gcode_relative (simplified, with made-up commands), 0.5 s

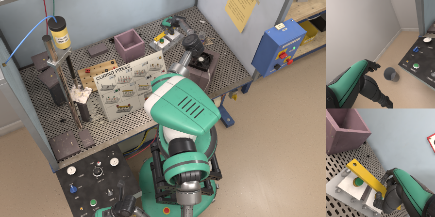R -80 -868 102, -16 -14 -98, 60 -80 1, 12, tips 19 28 107, 19 64 108, 6 45 63, -10 43 56, -22 42 51. L 410 314 255, 0 0 -100, -100 0 0, 96, tips 15 12 123, 21 -106 124, 4 -106 125, -13 -107 122, -28 -104 102. Base. Camera 279 691 1758, -12 -50 -86, -99 17 4

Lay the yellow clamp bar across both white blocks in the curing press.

T1 G91 G1 X-0.6 Y-2.5 Z-7.7 A0.0 B0.0 C0.5 S0.0
